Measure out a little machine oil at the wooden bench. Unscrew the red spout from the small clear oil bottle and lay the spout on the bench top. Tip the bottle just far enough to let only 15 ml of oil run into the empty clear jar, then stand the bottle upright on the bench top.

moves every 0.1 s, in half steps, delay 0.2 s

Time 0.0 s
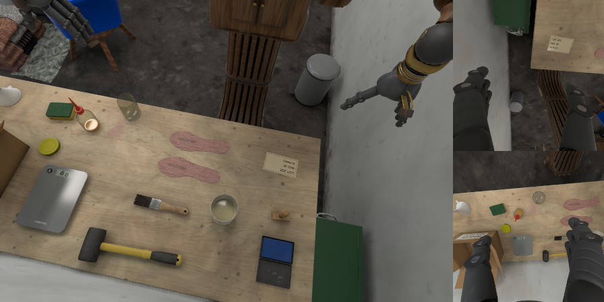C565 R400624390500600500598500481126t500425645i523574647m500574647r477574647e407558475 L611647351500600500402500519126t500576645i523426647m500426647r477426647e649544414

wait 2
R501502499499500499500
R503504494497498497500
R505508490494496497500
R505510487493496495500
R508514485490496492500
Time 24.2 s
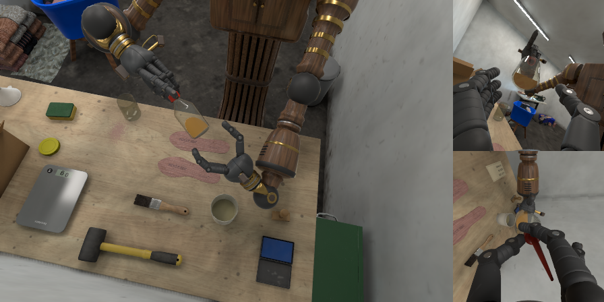C565 R473639353570547446538412471019t500487642i523493642m500524647r477585643e420672444 L500660331430453554571466562094t500557645i523445647m500445647r477445647e569657376

hold
Rt500520490m500462479
hold
R501498501
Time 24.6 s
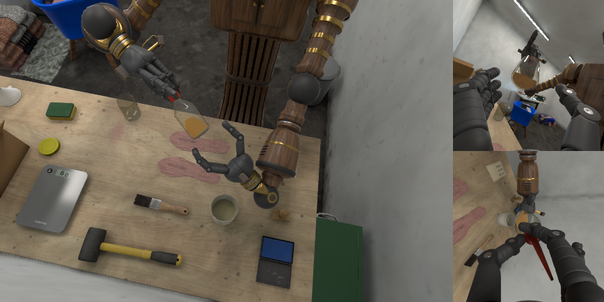C565 R473640352570547447538412471019t500487642i523493643m500524647r477585643e420672444 L501660331430453554571466562094t500557645i523445647m500445647r477445647e569658376

L500498503
R501498501
R501498499 L501500499
hold
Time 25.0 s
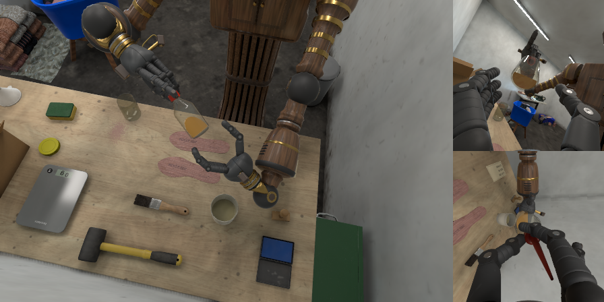C565 R473639353570547446538412471019t500488642i523494643m500524647r477585643e421672444 L500660332430453554571466562094t500557645i523445647m500445647r477445647e569658376

R504500502 Lt500491500i500508500m500508500r500508500
R511502509499500499500 L496496504t500489500i500511500m500511500r500511500
R512502511 L491492508t500497500i500499500m500499500r500499500
R507500507 L482488513t500495500i500501500m500501500r500501500
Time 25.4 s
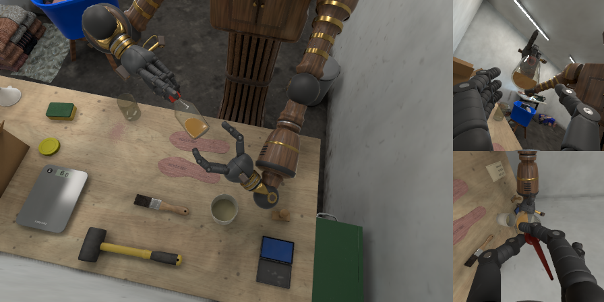C565 R474640353570547447538412471019t500488642i523494643m500524647r477585643e421672444 L500660331430453554570466562088t500554645i523448647m500448647r477448647e569658376

L479486516t500503500i500503500m500503500r500503500
L478486517t500499500i500504500m500504500r500504500
L479486516t500498500i500504500m500504500r500504500
L479486516t500496500i500503500m500503500r500503500
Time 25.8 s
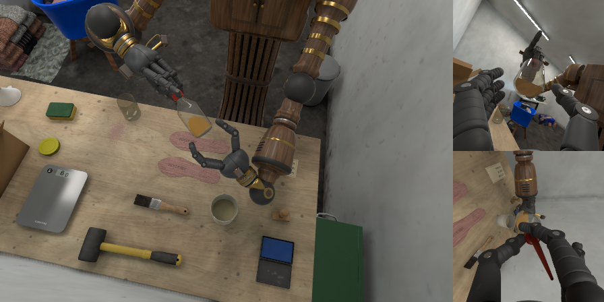C565 R475640354570547446537412472019t500488642i523494643m500524647r477585643e421673445 L497658334430453554571466562082t500550645i523450647m500450647r477450647e567662380

L484490512
L488492508t500499500i500500499m500500499r500500499
Lt500492500i500504500m500504500r500504500
L499498501t500499500i500501500m500501500r500501500
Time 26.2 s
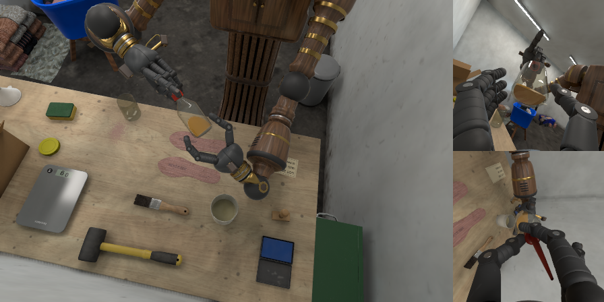C565 R475640354570547446537412472019t500488642i523494643m500524647r477585643e421673445 L493655337430453554571466562075t500548645i523455647m500455647r477455647e565665384

Lt500495500i500504500m500504500r500504500
L500498503t500501500i500499500m500499500r500499500
Li500499500m500499500r500499500
L501498504
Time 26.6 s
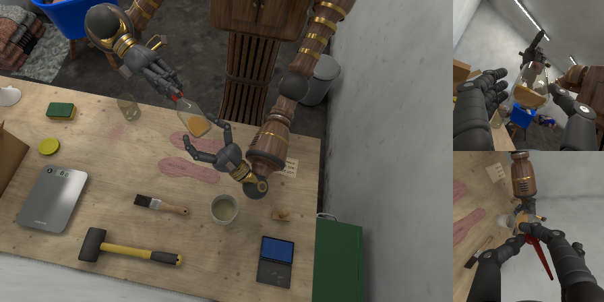C565 R475640353570547446537412471019t500488642i523494643m500524647r477585643e421673445 L492655337430453554571466562069t500544645i523457647m500457647r477457647e564666384

hold
hold
hold
hold
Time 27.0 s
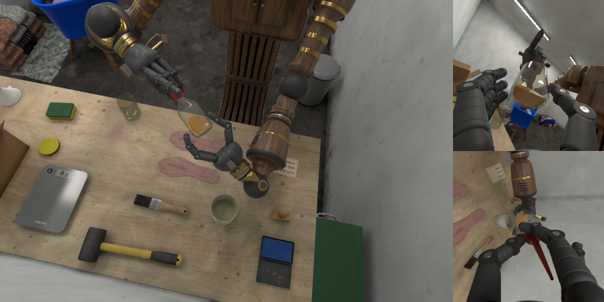C565 R475640354570547446537412472019t500488642i523494643m500524647r477585643e421673445 L493655338430453554570466562071t500545645i523456647m500456647r477456647e565666384

R500498500 L499498499
L497498500
hold
L501500499
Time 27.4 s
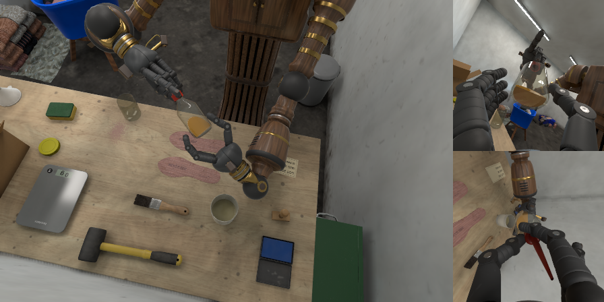C565 R475640354570547446537412471019t500488642i523494643m500524647r477585643e421673445 L492655337430453554571466562071t500545645i523456647m500456647r477456647e564665384

L503500500
Lt500496500i500504500m500504500r500504500
Lt500495500i500505500m500505500r500505500
hold
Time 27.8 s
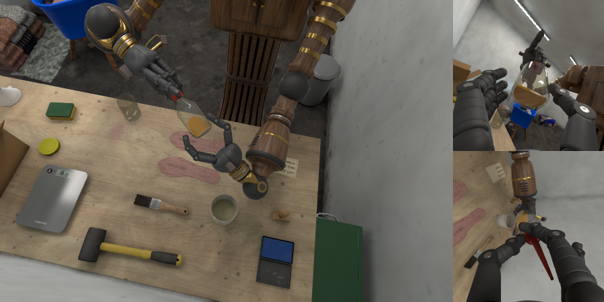C565 R475640353570547446537412471019t500488642i523494643m500524647r477585643e421673445 L492655337430453554571466562071t500545645i523456647m500456647r477456647e564665384

R500498503 L500498503t500495500i500505500m500505500r500505500
Lt500495500i500505500m500505500r500505500
Rt500519491i500511505m500461479 Lt500499500i500505500m500505500r500505500
Lt500501500i500505500m500505500r500505500
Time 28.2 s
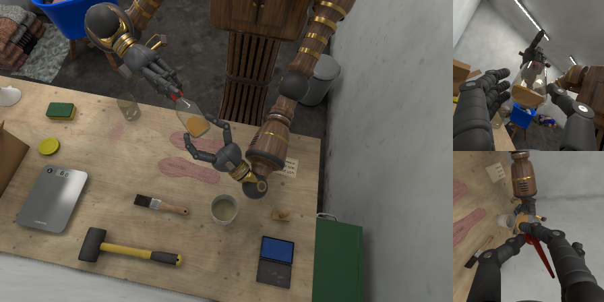C565 R475640354570547446537412471019t500488642i523494643m500525647r477585643e421673445 L492655337430453554571466562061t500540645i523462647m500462647r477462647e564665384

Li500505500m500500499r500505500
Li500505500m500499500r500505500
Li500505500r500505500
Li500505500r500505500
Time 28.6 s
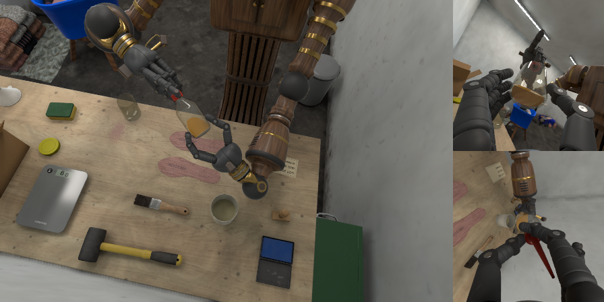C565 R475640354570547446537412471019t500488642i523494643m500525647r477585643e421673445 L492655337430453554571466562058t500541645i523466647m500465647r477466647e564665384

Li500505500r500505500
L500500500i500505500r500501500
Li500505500
Li500505500
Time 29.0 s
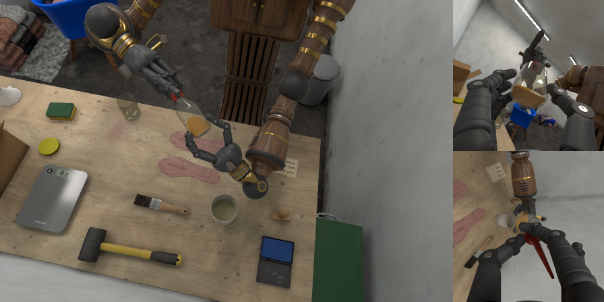C565 R475640354570547446537412471019t500488643i523494643m500525647r477585643e421673445 L492655337430453554571466562061t500542645i523473647m500463647r477471647e564665384

Li500505500
Li500505500
R501498504 L500498503i500506500
Lt500492499i500504499m500504500r500505499
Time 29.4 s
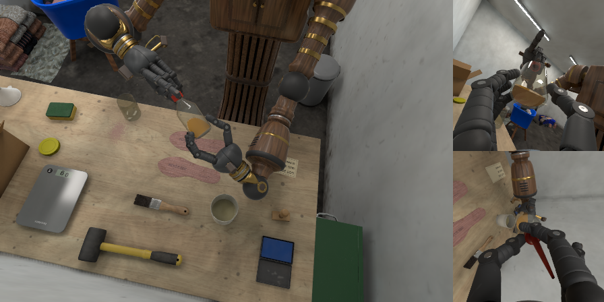C565 R475640353570547447537412471019t500488643i523494643m500525647r477585643e421673444 L492655337430453553570466562061t500542645i523478647m500463647r477471647e564665384

Lt500483497i500507497m500509499r500509498
Lt500475495i500509496m500512498r500512497
Lt500477495i500510496
Lt500477495i500512496m500511498r500513497
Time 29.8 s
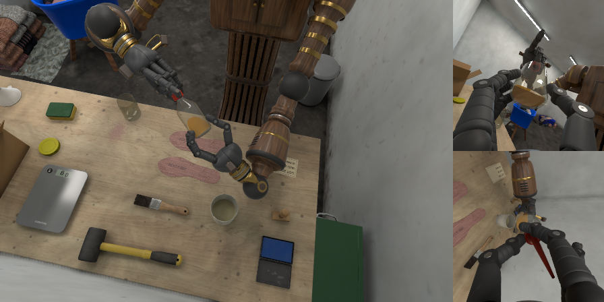C565 R475640354570547446537412472019t500488643i523494643m500525647r477585643e421673445 L492655337430453554571466562057t500540645i523479647m500466647r477472647e564665384

Li500513496
Lr500513497
hold
R501498501 L501498501
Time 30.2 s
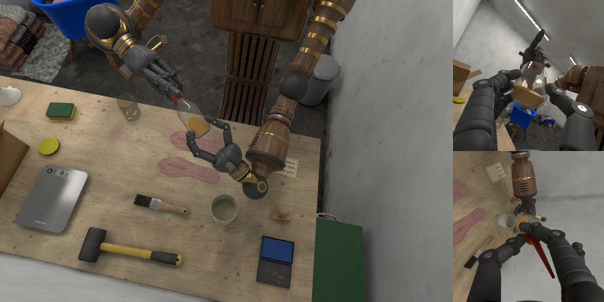C565 R475640353570547446537412471019t500488643i523494643m500525647r477585643e421673444 L492655337430453554571466562052t500538644i523480646m500468646r477474646e564665383

R500498503
R496502501 L501500501
R494508500 L501500499
R492510500 L501500499
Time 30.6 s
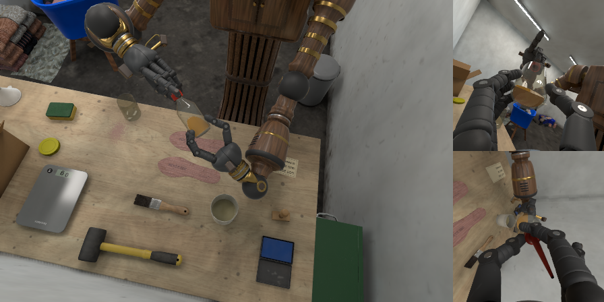C565 R475640354570547446537412472019t500488643i523494643m500525647r477585643e421673445 L492654337430453554571466562052t500538645i523481646m500468646r477474646e564665384

R490510501
R489508502
R491506502 L503498503506506497500
L503498503516512491500
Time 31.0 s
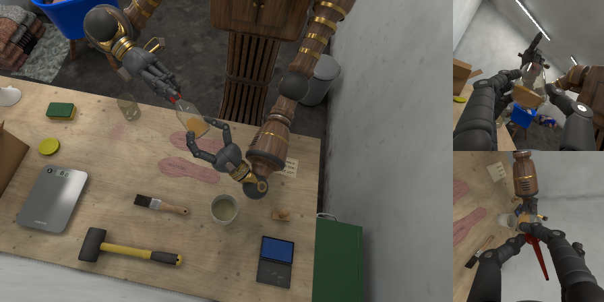C565 R473642353570546446537411472019t500488643i523494643m500525647r477585643e420672447 L492655337429453553570466563051t500537645i523480646m500468646r477474646e564665384

R496502501 L501498501528520483500
Ri500510505m500462481 L501500501538528474500
Rm500464481 L500500503546532467500
R500500503t500519490i500508504m500465483 L501500504551534464500i500509497
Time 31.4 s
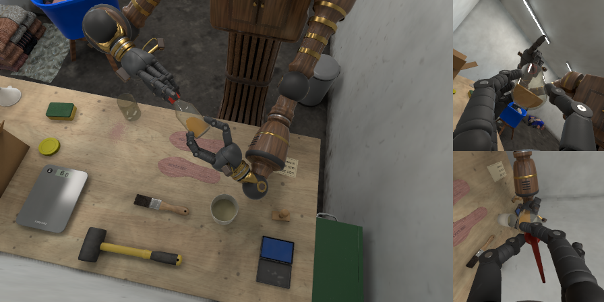C565 R473643354570546446537411472019t500488643i523495643m500525647r477585643e419672448 L492655337430453553571454553050t500537645i523481646m500468646r477474646e564665384

R501500501496496504500 L501500504551534464500
R500500500488490511500m500462481 L501500504550534463500
R500498503478486517500i500510505m500460479 L503498506550534463500
R500496503468480524500 L501498507550532466500
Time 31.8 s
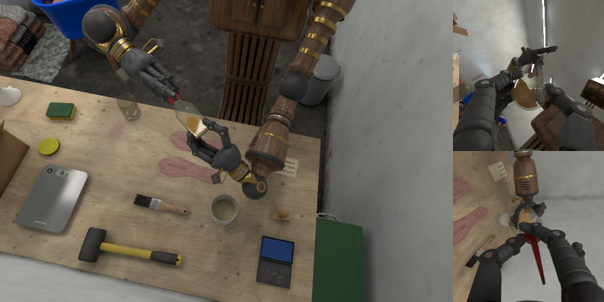C565 R472643353571547447538412474019t500488643i523494643m500525647r477585643e419672448 L492656337430453554560421509050t500536645i523483646m500469646r477474646e564665384

R497498500460474531500 L498500504550532466500
R496498496454470533500 L499500501550532466500
R497498494452470536500 L500498500550532466500
R500498497450468537500m500462480 L503498503551532464500
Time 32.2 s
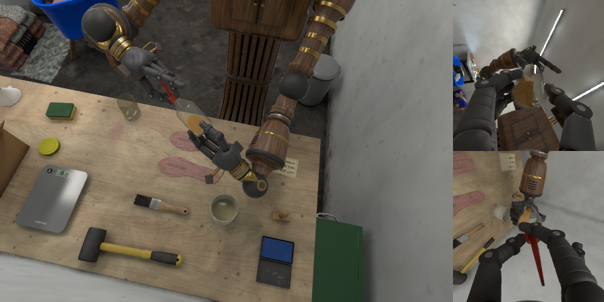C565 R472642354571547447557418503019t500487643i523494643m500525647r477585643e419671448 L492656338430453554533412467050t500536645i523483646m500468646r477474646e564666385

R501496501450468537500 L504498504550532463500
R501496501452468536500 L504496504548532464500
R501496501450468537500 L503496503550530466500
R501496501450470537500 L501498504550530466500
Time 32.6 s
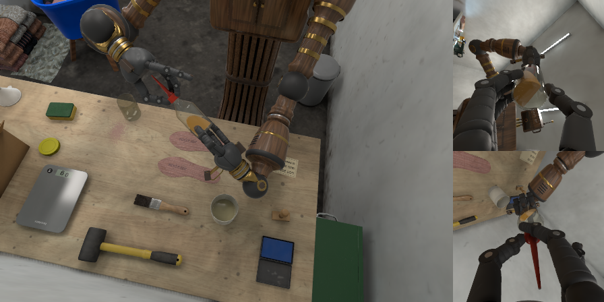C565 R472641353571546447570444544019t500487643i523494643m500524646r477585643e419671447 L492657339430454555496426433050t500536645i523483646m500468646r477474646e564667385

R503496500450470537500 L503498503551530464500
R504496499451468539500 L506496500550530463500
R506496500453468537500t500521489i500513506 L506496500550530463500
R506496500452470536500 L504498499550530463500
